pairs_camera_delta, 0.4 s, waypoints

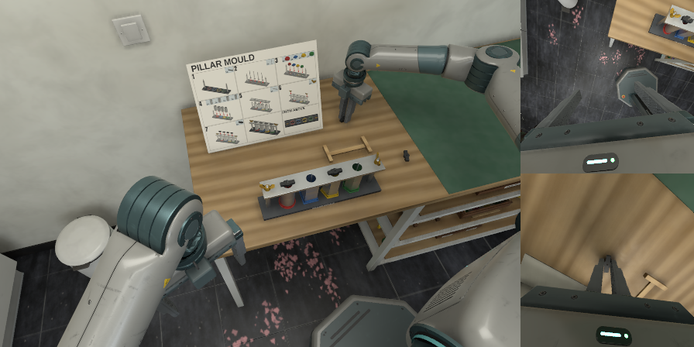R 307 -205 1174, 6 55 83, 63 63 -46, 16. L -93 188 562, 5 55 83, 79 -53 31, 128. Base. Camera 897, -5 -55 -83

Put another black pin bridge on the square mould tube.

R: position x=-17 y=+9 z=-41 rotation rx=-0.4 ry=+0.0 rz=+0.8 grip=-16 | L: position x=+0 y=+0 z=+0 rotation rx=+0.0 ry=+0.0 rz=+0.0 | base forward=+0 left=+1 turn_left=+0.0
